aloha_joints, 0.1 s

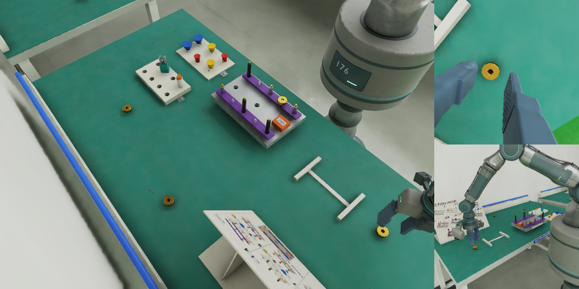R joints -45 55 88 -1 37 14, 472 432 883, 1 0 -100, -52 86 -1, 39. Torso joints 281. Base. Camera 966 352 1652, -31 -45 -84, -79 61 -3
[-0.778, 0.958, 1.534, -0.014, 0.644, 0.246, 0.44, 0.281, 0.000, 0.000, 0.000]

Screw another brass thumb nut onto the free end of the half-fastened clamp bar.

[-0.776, 0.962, 1.533, 0.000, 0.634, 0.218, 0.44, 0.281, 0.000, 0.000, 0.000]
